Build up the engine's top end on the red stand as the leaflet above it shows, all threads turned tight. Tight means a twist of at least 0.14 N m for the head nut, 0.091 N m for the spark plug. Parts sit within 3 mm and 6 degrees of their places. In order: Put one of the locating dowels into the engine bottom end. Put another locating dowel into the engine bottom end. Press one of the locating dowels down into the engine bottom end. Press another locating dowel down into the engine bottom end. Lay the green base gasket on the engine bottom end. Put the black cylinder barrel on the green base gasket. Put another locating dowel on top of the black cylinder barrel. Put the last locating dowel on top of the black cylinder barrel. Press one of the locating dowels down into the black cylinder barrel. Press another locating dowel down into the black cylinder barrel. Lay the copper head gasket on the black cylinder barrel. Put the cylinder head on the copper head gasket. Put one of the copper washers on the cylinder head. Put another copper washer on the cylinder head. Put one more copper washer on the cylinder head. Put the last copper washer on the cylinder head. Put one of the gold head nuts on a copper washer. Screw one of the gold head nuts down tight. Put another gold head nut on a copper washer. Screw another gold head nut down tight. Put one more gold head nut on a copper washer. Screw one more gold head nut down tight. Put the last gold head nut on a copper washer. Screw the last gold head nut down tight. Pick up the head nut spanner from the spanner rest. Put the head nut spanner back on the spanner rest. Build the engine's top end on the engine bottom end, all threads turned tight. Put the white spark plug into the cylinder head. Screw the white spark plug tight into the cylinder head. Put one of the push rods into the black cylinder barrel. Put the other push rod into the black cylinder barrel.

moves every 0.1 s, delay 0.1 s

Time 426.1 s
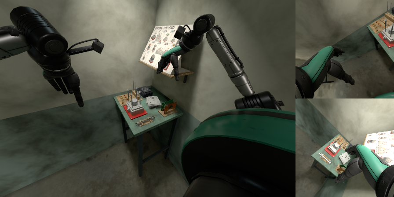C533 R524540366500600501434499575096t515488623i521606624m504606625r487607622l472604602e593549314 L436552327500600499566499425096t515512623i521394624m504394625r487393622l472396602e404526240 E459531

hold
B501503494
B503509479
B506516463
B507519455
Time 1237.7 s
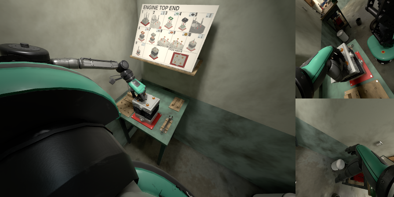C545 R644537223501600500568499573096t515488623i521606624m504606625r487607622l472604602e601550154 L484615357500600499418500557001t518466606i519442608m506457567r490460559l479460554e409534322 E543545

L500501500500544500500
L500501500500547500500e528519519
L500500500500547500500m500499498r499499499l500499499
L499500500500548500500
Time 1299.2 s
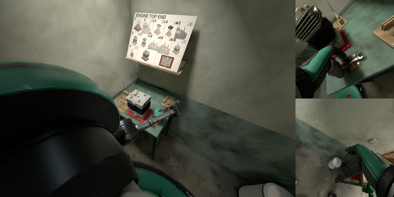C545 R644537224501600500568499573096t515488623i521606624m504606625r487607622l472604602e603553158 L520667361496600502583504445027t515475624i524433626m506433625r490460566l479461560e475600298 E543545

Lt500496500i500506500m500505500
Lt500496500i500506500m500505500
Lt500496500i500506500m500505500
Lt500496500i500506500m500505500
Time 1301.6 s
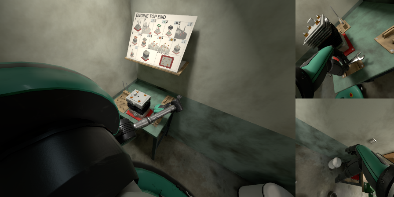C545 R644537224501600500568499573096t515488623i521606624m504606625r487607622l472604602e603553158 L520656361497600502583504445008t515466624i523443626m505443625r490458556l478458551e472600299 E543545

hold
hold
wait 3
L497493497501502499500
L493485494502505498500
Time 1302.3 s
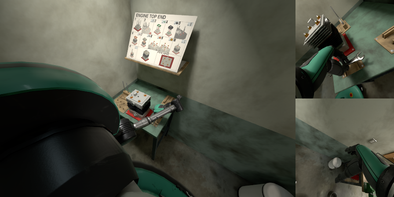C545 R644537224501600500568499573096t515488623i521606624m504606625r487607622l472604602e603553158 L520655361497600502583504445008t515466624i523443626m505443625r490457556l478458551e472600299 E543545

L487475490504509496500
L483467486504512494500
L479462484504513494500e451502493
L477461484504514494500e450497495
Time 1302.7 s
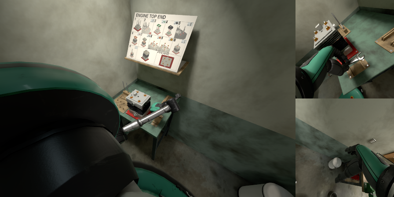C545 R644537224501600500568499573096t515488623i521606624m504606625r487607622l472604602e603553158 L515644356504600507575501434008t515466624i523443626m505443625r490457556l478458551e460603296 E543545

L475463486503514494500
L473465488502514494500
L471467492501513496500
L468470496500513499500
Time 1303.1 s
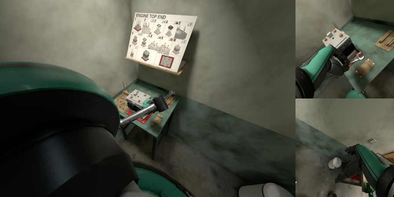C545 R644537224501600500568499573096t515488623i521606624m504606625r487607622l472604602e603553158 L504629351514599509561499421008t515466624i523443626m505443625r490457556l478458551e440601293 E543545

L465475501499513502500
L463479506499513505500e461477501
L461483511499512507500e464475501
L459486514499511508500e467475498
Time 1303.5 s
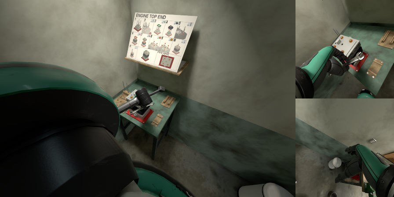C545 R644537224501600500568499573096t515488623i521606624m504606625r487607622l472604602e603553158 L490619352512599506545500411008t515466624i523443626m505443625r490457556l478458551e422593291 E543545

L457490513499509508500
L457493511500508508500
L460496509501506506500
L465499507501505504500
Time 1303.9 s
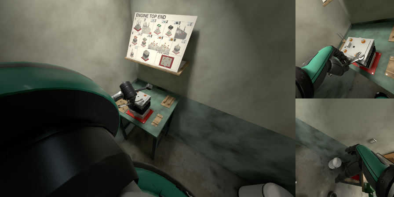C545 R644537224501600500568499573096t515488623i521606624m504606625r487607622l472604602e603553158 L472616357501600503533503406008t515466624i523443626m505443625r490457556l478458551e409584287 E543545

L477505505501503503500
L488510503
L497511502
L500508501
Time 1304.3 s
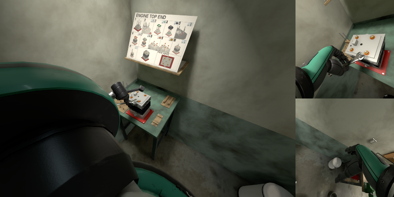C545 R644536224501600500568499573096t515488623i521606624m504606625r487607622l472604602e603553158 L464618359498600504529505404008t515466624i523443626m505443625r490457556l478458551e405581281 E543545

L501504501500500500500
hold
hold
hold
hold
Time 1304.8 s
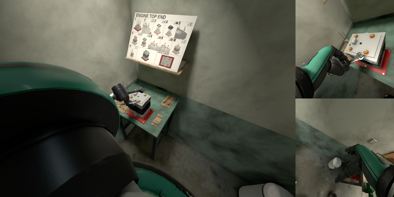C545 R644537224501600500568499573096t515488623i521606624m504606625r487607622l472604602e603553158 L464620359498600504529505404008t515466624i523443626m505443625r490457556l478458551e405581280 E543545

L502500499500498500500
L503501498500496499500
L504501497500494499500e504503505
L505501497499493499500
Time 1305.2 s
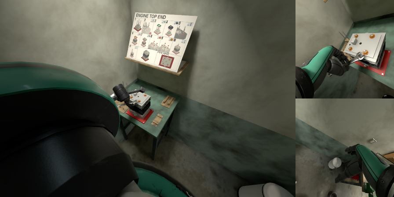C545 R644537224501600500568499573096t515488623i521606624m504606625r487607622l472604602e603553158 L465620358499600504533504406008t515466624i523443626m505443625r490457556l478458551e405582281 E543545

L505501498499495500500
L504501500500497500500
L504501502500498500500
L504500503
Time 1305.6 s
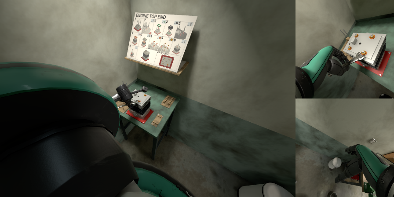C545 R644537224501600500568499573096t515488623i521606624m504606625r487607622l472604602e603553158 L467621358499600504539504408008t515466624i523443626m505443625r490457556l478458551e407583283 E543545

L504500503
L503500502
L504499502
L504499503
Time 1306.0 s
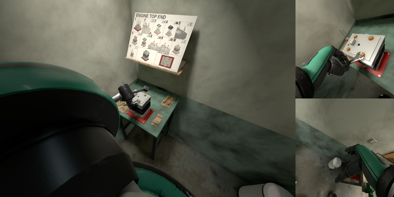C545 R644537224501600500568499573096t515488623i521606624m504606625r487607622l472604602e603553158 L468621359499600504539504408008t515466624i523443626m505443625r490457556l478458551e409584285 E543545

hold
L502500502
hold
hold
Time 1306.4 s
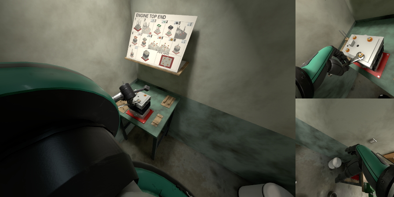C545 R644537224501600500568499573096t515488623i521606624m504606625r487607622l472604602e603553158 L469621360499600504539504408008t515466624i523443626m505443625r490457556l478458551e410584286 E543545

hold
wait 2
L500499501500503500500
L499499502500505500500t503473489i497516493
L499499503500506500500
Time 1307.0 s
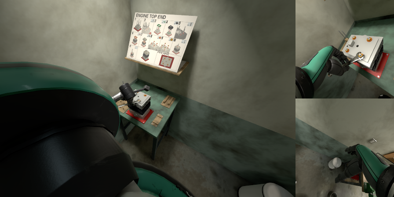C545 R644537224501600500568499573096t515488623i521606624m504606625r487607622l472604602e603553158 L469621360499600504537504407008t515466624i523443626m505443625r490457556l478458551e409584287 E543545

L499500503500505500500
L499500503500505500500
L499499503500505500500
L499499503500504500500
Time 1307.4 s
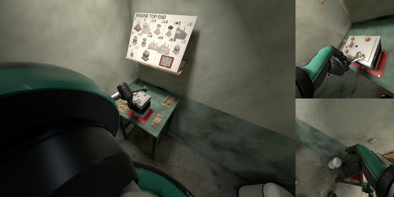C545 R644537224501600500568499573096t515488623i521606624m504606625r487607622l472604602e603553158 L469621361500600503530503405008t515467624i522444626m505444625r490457556l478458551e408583286 E543545

hold
hold
hold
hold
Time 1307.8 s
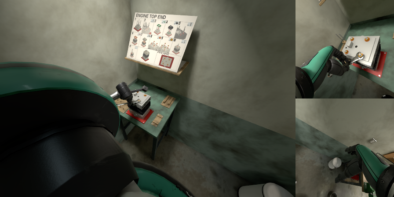C545 R644537224501600500568499573096t515488623i521606624m504606625r487607622l472604602e603553158 L469621362500600503528503404008t515467624i522444626m505444625r490457556l478458551e407582285 E543545

L499500502500502500500
L499500503500504500500t502472488m500511494
L499500502500504500500
hold
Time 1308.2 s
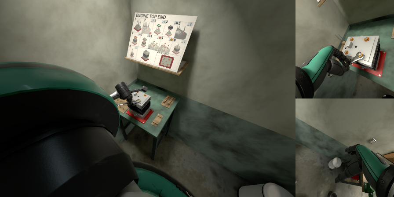C545 R644537224501600500568499573096t515488623i521606624m504606625r487607622l472604602e603553158 L469621362500600503524503403008t515467624i522444626m506444625r490457556l478458551e407582285 E543545

L500499501
Le498498501
hold
hold
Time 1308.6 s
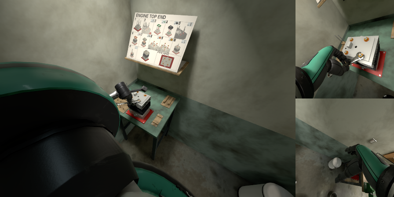C545 R644537224501600500568499573096t515488623i521606624m504606625r487607622l472604602e603553158 L469621362500600503523503403008t515467624i522444626m506444625r490457556l478458551e406581285 E543545

hold
L499500502500503500500
L499500504500506500500
L499499503501505500500
L499499502
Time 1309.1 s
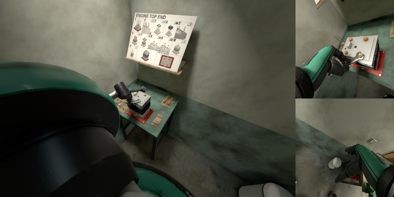C545 R644537224501600500568499573096t515488623i521606624m504606625r487607622l472604602e603553158 L469621363500600503519503402008t515467624i522444626m506444625r490457556l478458551e405580285 E543545

hold
hold
hold
hold
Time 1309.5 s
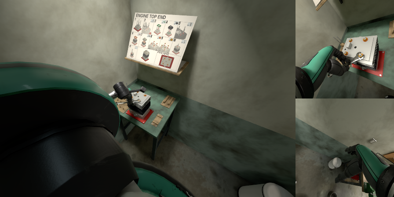C545 R644537224501600500568499573096t515488623i521606624m504606625r487607622l472604602e603553158 L468621363500600504518504402008t515467624i522444626m506444625r490457556l478458551e405580285 E543545

hold
L500500502500504500500
L500500504500507500500
L499499504
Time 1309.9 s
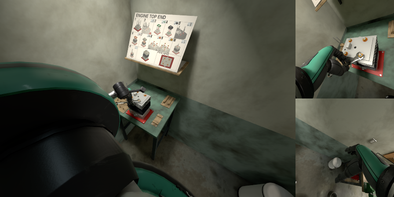C545 R644537224501600500568499573096t515488623i521606624m504606625r487607622l472604602e603553158 L468621364500600504514504401008t515467624i522444626m506444625r490457556l478458551e405580284 E543545

Li499515494m499510495
hold
hold
Lt501472488i496513495
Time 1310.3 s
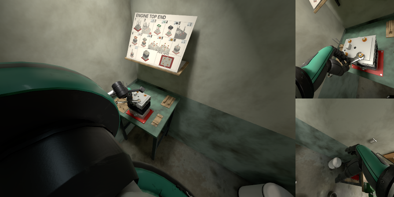C545 R644537224501600500568499573096t515488623i521606624m504606625r487607622l472604602e603553158 L468621364500600504512504401008t515467624i526444626m505444625r490457556l478458551e404579284 E543545

hold
hold
L500500502500504500500t502472488i496514494m500510495
L500500504500507500500
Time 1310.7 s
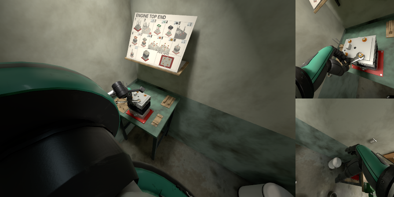C545 R644537224501600500568499573096t515488623i521606624m504606625r487607622l472604602e603553158 L468621364500600504511504401008t515467624i524444626m505444625r490457556l478458551e404579284 E543545

hold
hold
hold
hold
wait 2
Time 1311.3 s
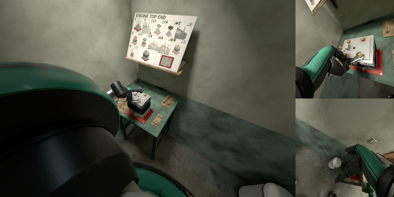C545 R644537224501600500568499573096t515488623i521606624m504606625r487607622l472604602e603553158 L468621365501600504506504400008t515467624i523444626m506444625r490457556l478458551e403578284 E543545

hold
L500499504500504500500
L500499506500507500500
hold
hold
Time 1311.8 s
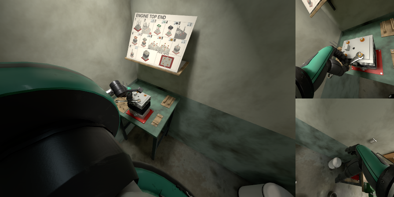C545 R644537224501600500568499573096t515488623i521606624m504606625r487607622l472604602e603553159 L468621366501600503500503400008t515467624i523444626m506445625r490457556l478458551e403577285 E543545

hold
hold
hold
Li498514494m500508496
hold
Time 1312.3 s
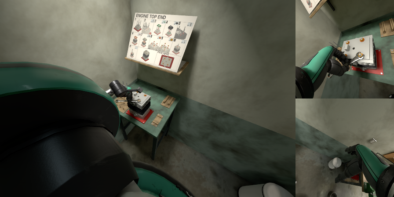C545 R644537224501600500568499573096t515488623i521606624m504606625r487607622l472604602e603553159 L468621366501600503500503400008t515467624i524444626m506444625r490457556l478458551e402577284 E543545

hold
L500500504500504500500
L500500505500507500500e495492503
L500499505e496493503
hold
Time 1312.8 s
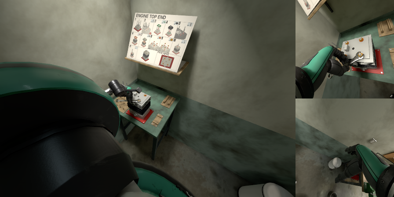C545 R644537224501600500568499573096t515488623i521606624m504606625r487607622l472604602e603553159 L468621367501600503494503400008t516468624i524444626m506445624r490457556l478458551e402575285 E543545

hold
hold
hold
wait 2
L501500504500504500500
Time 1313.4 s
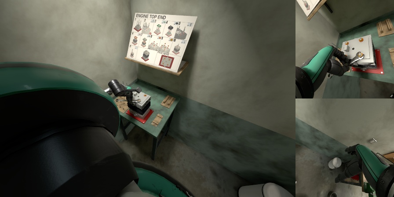C545 R644537224501600500568499573096t515488623i521606624m504606625r487607622l472604602e603553159 L468621367501600503494503400008t516468624i524444626m506445624r490457556l478458551e401575285 E543545

L501500506500507500500
L500499506501506500500
hold
Lt501470487m500506497
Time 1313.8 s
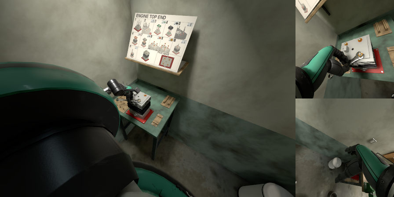C545 R644537224501600501568499573096t515488623i521606624m504606625r487607622l472604602e603553159 L468621368501600503487503401008t516468625i524445625m506445624r490457556l478458551e401574286 E543545

hold
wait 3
L501500502500498500500
L500500501500497500500
L500499500500496500500
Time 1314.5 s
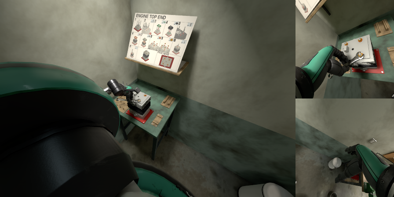C545 R644537224501600500568499573096t515488623i521606624m504606625r487607622l472604602e603553159 L468621368501600503489503401008t516468624i524444625m507445625r490457556l478458551e401574285 E543545

L500499499500496500500
L501499499500497500500
Lm499509496
hold
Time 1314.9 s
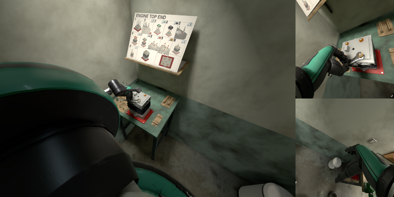C545 R644537224501600500568499573096t515488623i521606624m504606625r487607622l472604602e603553158 L468621367501600503494503400008t515467624i524444626m507444625r490457556l478458551e401575285 E543545

L500500501
hold
hold
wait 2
L500499499500497500500
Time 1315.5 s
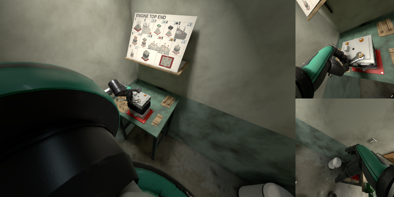C545 R644537224501600500568499573096t515488623i521606624m504606625r487607622l472604602e603553158 L468621367501600503494503400008t515467624i524444626m507444625r490457556l478458551e401575285 E543545

L500499498500495500500
hold
hold
hold
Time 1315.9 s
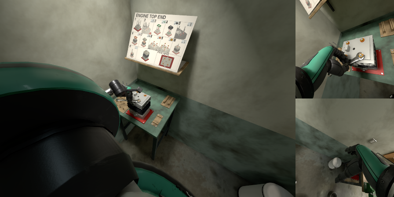C545 R644537224501600500568499573096t515488623i521606624m504606625r487607622l472604602e603553158 L468621366501600503498503400008t515466624i524444626m507443625r490457556l478458551e402576285 E543545

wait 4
L499500499t503471488
L498500499
L496500498
L493499498
L491498498
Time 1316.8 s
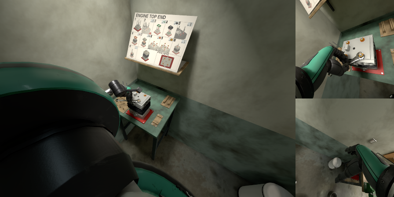C545 R644537224501600500568499573096t515488623i521606624m504606625r487607622l472604602e603553158 L467621366501600503498503400008t515466624i524443626m507443625r490457556l478458551e402576284 E543545

L491497498
L491493498
L491489498t504473488m498512494
L488487502
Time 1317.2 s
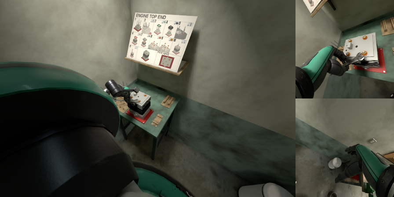C545 R644537224501600500568499573096t515488623i521606624m504606625r487607622l472604602e603553158 L464620365501600503498503400008t514465624i524443626m507442626r490457556l478458551e401575281 E543545

L484488508
L478492514499501500500e495493500
L474497518e495492501
L474500519499501500500
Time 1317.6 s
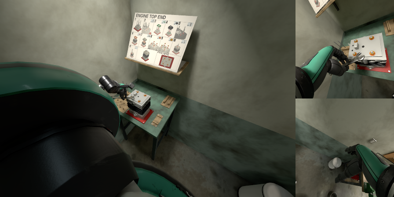C545 R644537224501600500568499573096t515488623i521606624m504606625r487607622l472604602e603553158 L457615368501600503498503400008t514465624i524443626m505442626r490457556l478458551e399573279 E543545

L477501517499501500500
L486505511
L494509506
L500510502
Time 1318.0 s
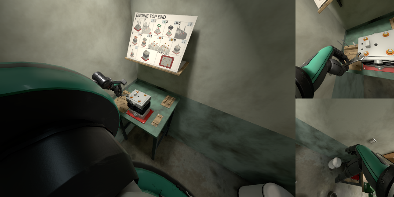C545 R644537224501600500568499573096t515488623i521606624m504606625r487607622l472604602e603553158 L449616375501600501496501400008t514465624i524443626m505442626r490457556l478458551e398572280 E543545

L500508501
hold
hold
hold
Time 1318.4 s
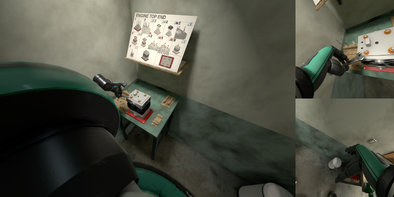C545 R644537224501600500568499573096t515488623i521606624m504606625r487607622l472604602e603553158 L448620375501600501496501400008t514465624i524443626m505442626r490457556l478458551e399572280 E543545

hold
hold
L502501499501499501500
L503502499503498501500t506473489i496516494
L504502499504497502500
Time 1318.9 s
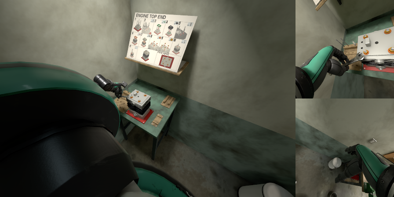C545 R644537224501600500568499573096t515488623i521606624m504606625r487607622l472604602e603553158 L449620375500600502497502400008t514465624i524443626m505442626r490457556l478458551e399572280 E543545

L504503499505497502500
L505502500504498502500i497518492
L505501500
L505499501
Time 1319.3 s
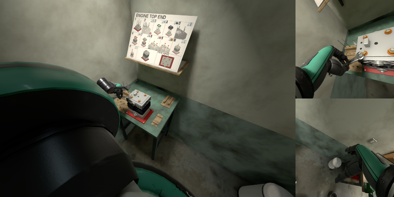C545 R644537224501600500568499573096t515488623i521606624m504606625r487607622l472604602e603553158 L450621375498600508500508400008t515466624i524443626m505443626r490457556l478458551e400575279 E543545

L504500501t504472488i497516493
L505500501
L504499501
L504499501
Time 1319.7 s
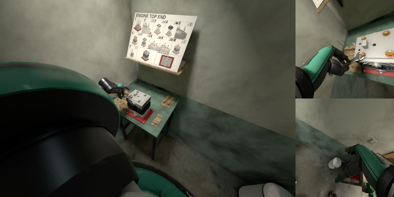C545 R644537224501600500568499573096t515488623i521606624m504606625r487607622l472604602e603553158 L452621376498600508500508400008t515466624i526444626m505443626r490457556l478458551e400575280 E543545

L504499500e499498504
L504500500
hold
hold
